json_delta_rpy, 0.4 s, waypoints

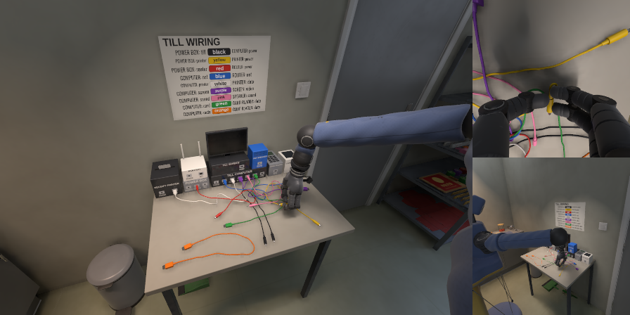R 683 -444 832, 1 12 -99, -99 17 1, 1, tips 0 -15 159, 15 7 161, -15 12 161. Base. Head -17 32. Camera 141 -35 1500, 81 -24 -54, -29 -96 0

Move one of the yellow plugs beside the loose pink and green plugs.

{"arm": {"position": {"x": -2.7, "y": 3.1, "z": 1.2}, "rotation": {"roll": 0.4, "pitch": -0.3, "yaw": 42.0}, "grip": 0.00, "thumb": {"thumb_x": 0.0, "thumb_y": 14.9, "thumb_z": -9.1}, "index": {"index_x": 0.0, "index_y": -13.0, "index_z": -8.0}, "middle": {"middle_x": 0.0, "middle_y": -13.5, "middle_z": -7.5}}}
